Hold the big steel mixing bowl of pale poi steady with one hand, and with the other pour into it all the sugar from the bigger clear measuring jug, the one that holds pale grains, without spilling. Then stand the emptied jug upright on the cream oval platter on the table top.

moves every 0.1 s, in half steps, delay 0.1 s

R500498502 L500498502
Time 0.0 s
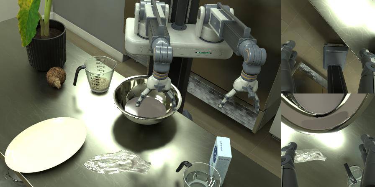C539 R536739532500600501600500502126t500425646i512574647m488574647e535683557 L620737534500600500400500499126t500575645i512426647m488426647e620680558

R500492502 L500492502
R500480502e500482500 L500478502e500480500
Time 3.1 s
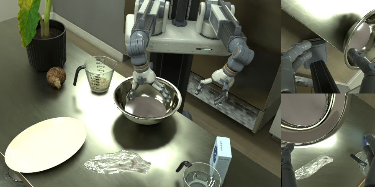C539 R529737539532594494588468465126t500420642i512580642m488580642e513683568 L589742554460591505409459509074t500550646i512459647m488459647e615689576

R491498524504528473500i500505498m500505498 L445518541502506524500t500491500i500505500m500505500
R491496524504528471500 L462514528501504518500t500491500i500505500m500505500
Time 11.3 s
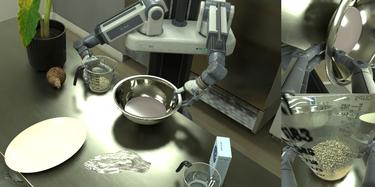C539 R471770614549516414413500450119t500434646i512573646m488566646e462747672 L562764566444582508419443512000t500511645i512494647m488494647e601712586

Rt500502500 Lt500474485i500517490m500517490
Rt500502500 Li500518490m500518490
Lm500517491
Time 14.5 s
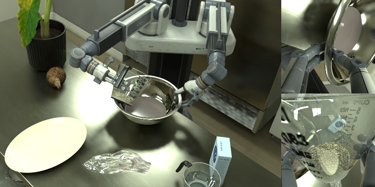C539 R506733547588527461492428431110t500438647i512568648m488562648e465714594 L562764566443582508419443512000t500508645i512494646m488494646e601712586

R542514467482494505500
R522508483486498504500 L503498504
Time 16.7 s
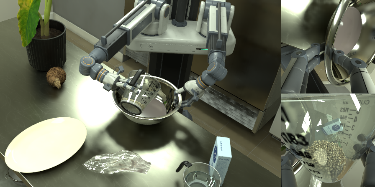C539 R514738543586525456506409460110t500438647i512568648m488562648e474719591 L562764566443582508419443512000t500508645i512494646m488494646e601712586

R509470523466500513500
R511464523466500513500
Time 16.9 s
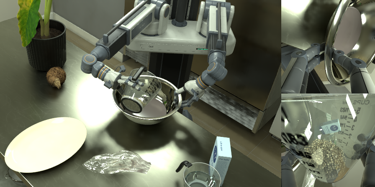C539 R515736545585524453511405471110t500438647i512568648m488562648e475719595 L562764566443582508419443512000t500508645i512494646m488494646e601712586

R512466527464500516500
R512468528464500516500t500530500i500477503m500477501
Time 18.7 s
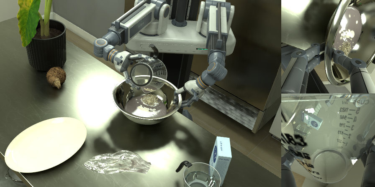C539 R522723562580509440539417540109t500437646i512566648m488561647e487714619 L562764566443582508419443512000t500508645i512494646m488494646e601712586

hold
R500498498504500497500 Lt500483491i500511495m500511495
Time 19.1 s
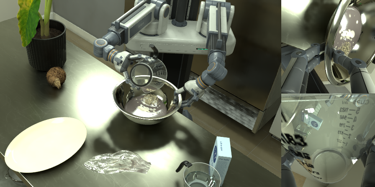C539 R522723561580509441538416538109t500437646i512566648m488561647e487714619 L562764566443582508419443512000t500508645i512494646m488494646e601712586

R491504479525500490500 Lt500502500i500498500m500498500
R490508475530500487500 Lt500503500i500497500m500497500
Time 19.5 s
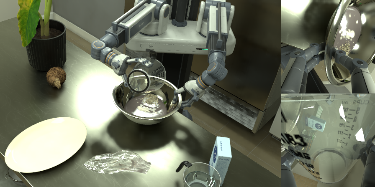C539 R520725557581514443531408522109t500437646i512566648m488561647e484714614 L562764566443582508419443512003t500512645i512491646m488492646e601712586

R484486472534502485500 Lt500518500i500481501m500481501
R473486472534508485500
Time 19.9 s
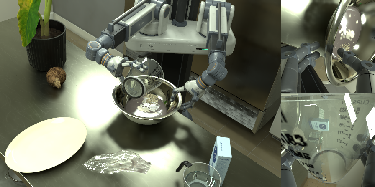C539 R515724550581519444521402497109t500437646i512566648m488561647e480711606 L562764566443582508419443512038t500529645i512474647m488474647e601712586

R445512472526522482500 L518474499
R444514474526524482500 L530456498
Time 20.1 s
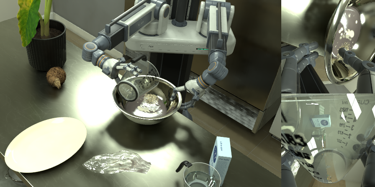C539 R510725547578519441513402486109t500437646i512566648m488561647e476712604 L563762566443582508419443512041t500530645i512472647m488472647e602711586

R444516474524524482500 L538444496
R442520474522524483500 L542436496
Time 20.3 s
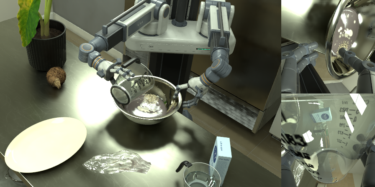C539 R504727544575520436505403476109t500437646i512566648m488561647e473713604 L566758566443582508419443512042t500530645i512471647m488472647e604708586

R442522476522526483500 L544438495
R442522476521526481500 L534450497
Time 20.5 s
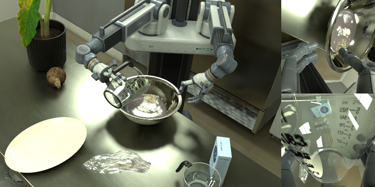C539 R498730541570520432497405469109t500437646i512566648m488561647e470714603 L571751565443582508419443512042t500530645i512471647m488471647e607703585

R442522478521526481500 L524464498
R444524478521526481500 L512480500
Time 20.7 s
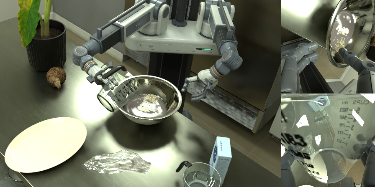C539 R493732539566521428490407464109t500437646i512566648m488561647e467716603 L573748564443582508419443512042t500530645i512471647m488471647e610699585

R446524480521526481500
R446524480519526479500
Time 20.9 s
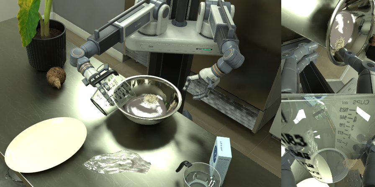C539 R485735536560522423477413457109t500437646i512566648m488561647e464718602 L575745564443582508419443512042t500530645i512471647m488471647e611697584

R446524480517526477500
R448524479517526475500
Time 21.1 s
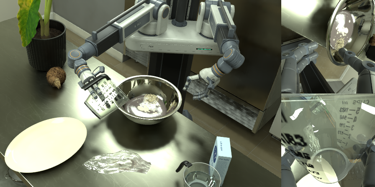C539 R480738533555523420466418453109t500437646i512566648m488561647e462720602 L575745564443582508419443512042t500530645i512471647m488471647e612697584

R450524479515524476500
R451524481514524474500
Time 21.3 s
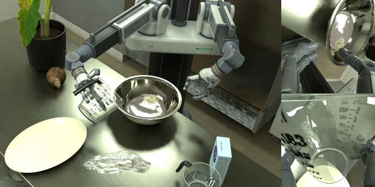C539 R474741531549523416455425452109t500437646i512566648m488561647e460722601 L575745564443582508419443512042t500530645i512471647m488471647e612697584

R451522481512524474500
R451520481510524472500
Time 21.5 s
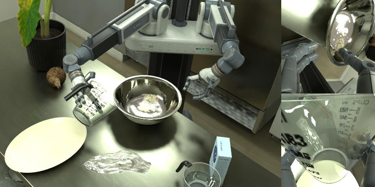C539 R469744528545523414444432453109t500437646i512566648m488561647e458725600 L575745564443582508419443512042t500530645i512471647m488471647e612697584

R453520481510524472500
R453520481508524471500
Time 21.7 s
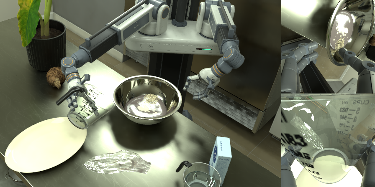C539 R463747526540522411433440456109t500437646i512566648m488561647e455727600 L575745564443582508419443512042t500530645i512471647m488471647e612697584

R451518481506524471500
R449518481506524471500
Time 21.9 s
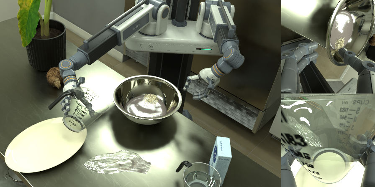C539 R458749524534521408424449460109t500437646i512566648m488561647e454730599 L575745564443582508419443512042t500530645i512471647m488471647e612697584

R448516479506524471500
R448518479503524469500
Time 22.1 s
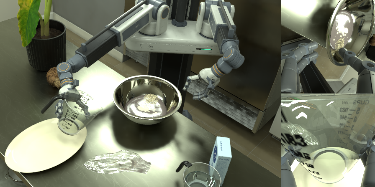C539 R453751521529520406416458466109t500437646i512566648m488561647e451733598 L575745564443582508419443512042t500530645i512471647m488471647e612697584

R448518479501524469500
R446522480502524471500
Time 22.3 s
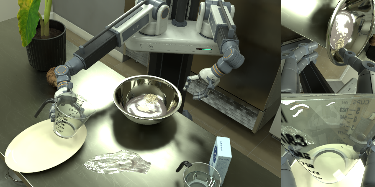C539 R447754519523518404409469473109t500437646i512566648m488561647e449735596 L575745564443582508419443512042t500530645i512471647m488471647e612697584

R446522478502524471500
R446526480502524471500
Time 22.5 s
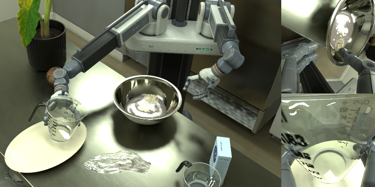C539 R441756516516516403404479480109t500437646i512566647m488561647e447739595 L575745564443582508419443512042t500530645i512471647m488471647e612697584

R451530481502524473500
R457534484501520480500
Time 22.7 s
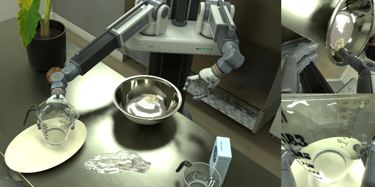C539 R435760514510516402401489488109t500437646i512566647m488561647e445742593 L575745564443582508419443512042t500530645i512471647m488471647e612697584

R468534487500514484500
R479532493500510490500
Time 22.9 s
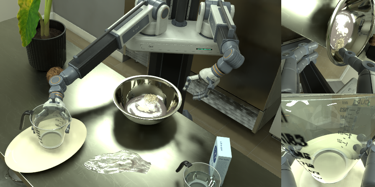C539 R431764512505516401400496495109t500437646i512566647m488561647e444745591 L575745564443582508419443512042t500530645i512471647m488471647e612697584

R490528498
R498514500500502498500
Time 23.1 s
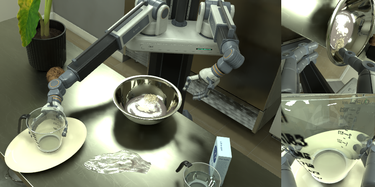C539 R429767511502516401400500498109t500437646i512566647m488561647e443749590 L575745564443582508419443512042t500530645i512471647m488471647e612697584

hold
hold
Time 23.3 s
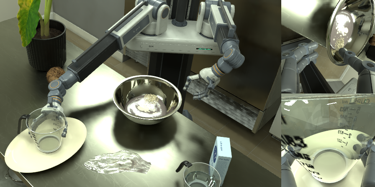C539 R429768511502515401400500498109t500437646i512566647m488561647e443750590 L575745564443582508419443512042t500530645i512471647m488471647e612697584

hold
hold
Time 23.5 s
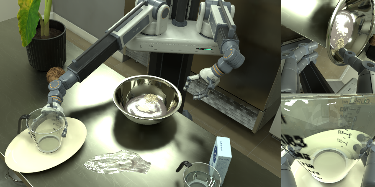C539 R429768511502515401400500498109t500437646i512566647m488561647e443750590 L575745564443582508419443512042t500530645i512471647m488471647e612697584

hold
Rt500524502i500482503m500481502
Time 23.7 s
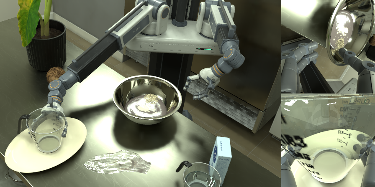C539 R429768511502515401400500498109t500437646i512566647m488561647e443750590 L575745564443582508419443512042t500530645i512471647m488471647e612697584

Rt500508501i500494501m500494501
Rt500499500i500501500m500501500
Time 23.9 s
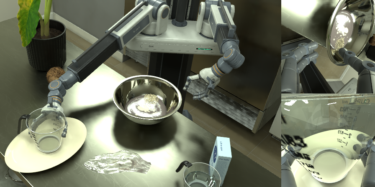C539 R429768511502515401400500498110t500437646i512566647m488561647e443750590 L575745564443582508419443512042t500530645i512471647m488471647e612697584

Rt500498500i500502500m500502500
Rt500497500i500503500m500503500
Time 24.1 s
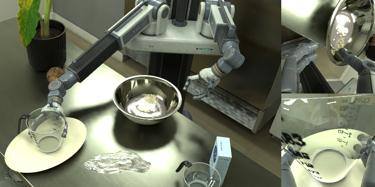C539 R429768511502515401400500498112t500436645i512567647m488562647e443750590 L575745564443582508419443512042t500530645i512471647m488471647e612697584

Rt500496500i500504500m500504500
Rt500487498i500512495m500513498
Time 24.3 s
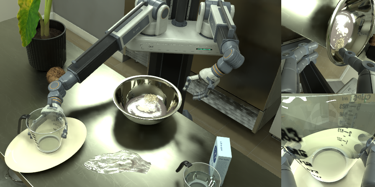C539 R428769511502516401400500498116t500434645i512569647m488564647e443751589 L575745564443582508419443512042t500530645i512471647m488471647e612697584

Rt500482494i500518491m500519494
Ri500514492
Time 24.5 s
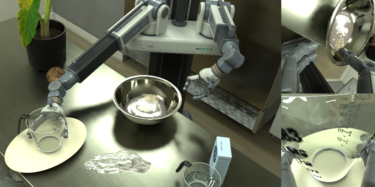C539 R428769511502516401400500498126t500426645i512575645m488571646e443751590 L575745564443582508419443512042t500530645i512471647m488471647e612697584

Ri500506497
hold
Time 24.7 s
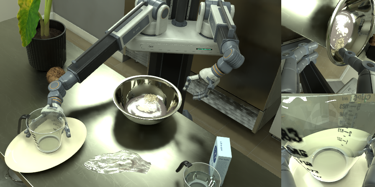C539 R428769511502516401400500498126t500417640i512585640m488582642e443751590 L575745564443582508419443512042t500530645i512471647m488471647e612697584

hold
Ri500499501
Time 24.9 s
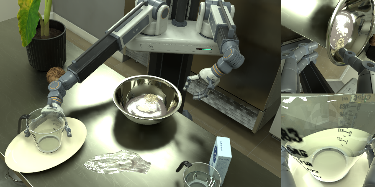C539 R428769511502516401400500498126t500415639i512585640m488583641e443751589 L575745564443582508419443512042t500530645i512471647m488471647e612697584

hold
R503496504
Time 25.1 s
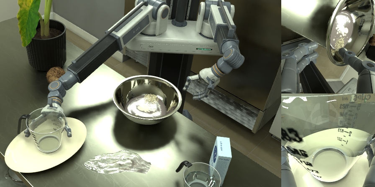C539 R429769511502516401400500498126t500415639i512585641m488584641e443751590 L575745564443582508419443512042t500530645i512471647m488471647e612697584

R502496516
R500494530
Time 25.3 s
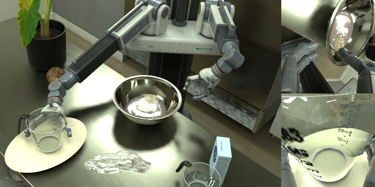C539 R429769512502516401400500498126t500415639i512584641m488584641e443751590 L575745564443582508419443512042t500530645i512471647m488471647e612697584

R500488551
R500482569
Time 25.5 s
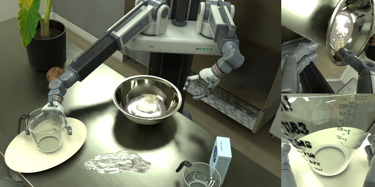C539 R428768515502516401400500498126t500415639i512584641m488584641e443750592 L575745564443582508419443512042t500530645i512471647m488471647e612697584

R499474585
R498466591
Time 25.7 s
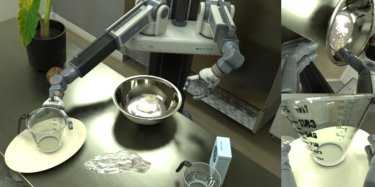C539 R428767523502516401400500498126t500415639i512584641m488584641e443749598 L575745564443582508419443512042t500530645i512471647m488471647e612697584

R499458585
R500456569
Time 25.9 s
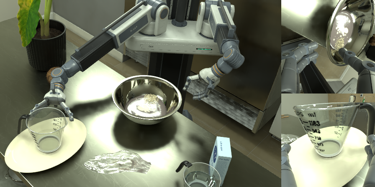C539 R428763532502516401400500498126t500415639i512584641m488584641e444746607 L575745564443582508419443512042t500530645i512471647m488471647e612697584

R499460549
R499470533
